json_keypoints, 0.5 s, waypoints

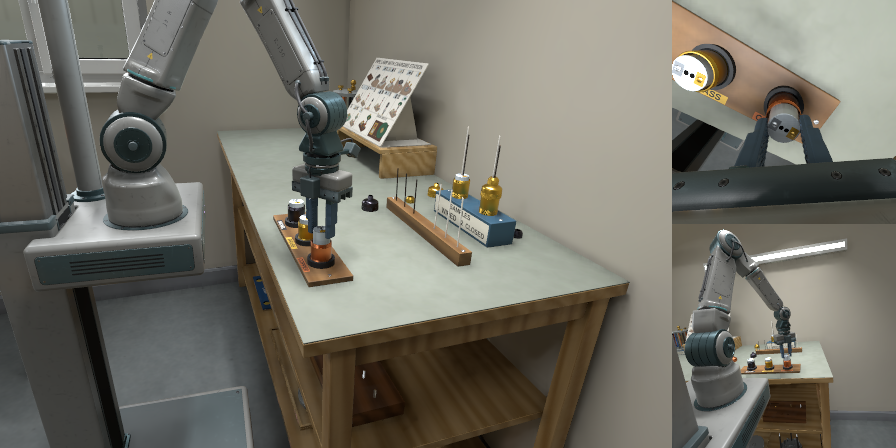R 400 -159 86, 0 0 -100, 62 -78 0, 33. Base. Camera 215 -931 432, 25 89 -39, 97 -26 2
{"arm": {"points": [399.0, -159.7, 206.1, 383.2, -138.8, 86.1, 415.9, -180.0, 86.2]}, "base": [0.0, 0.0, 0.000]}

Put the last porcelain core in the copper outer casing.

{"arm": {"points": [399.0, -159.8, 193.5, 386.2, -142.6, 73.5, 412.9, -176.3, 73.5]}}
